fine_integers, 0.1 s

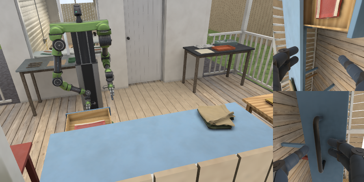R 246 -44 714, 95 -1 -30, 30 0 95, 38, tips 0 -28 145, 12 27 147, -12 27 147. L 282 220 884, 81 0 -59, -59 0 -81, 85, tips 0 52 145, 12 -50 146, -12 -50 147. Base. Camera 2100 77 1857, -87 19 -45, 23 97 -4
24606,-4383,71424,14267,14266,10436,3836,0,-2830,14530,1152,2715,14689,-1151,2717,14676,28189,22024,88375,-16614,16551,-8442,8461,0,5153,14545,1152,-4992,14644,-1151,-5043,14664,0,0,0

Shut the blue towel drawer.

24930,-4391,71458,14141,14193,10561,3865,0,-2784,14547,1151,2730,14688,-1152,2716,14647,28185,22031,88376,-16619,16547,-8443,8504,0,5210,14542,1152,-5026,14643,-1151,-5088,14688,-11,4,-2
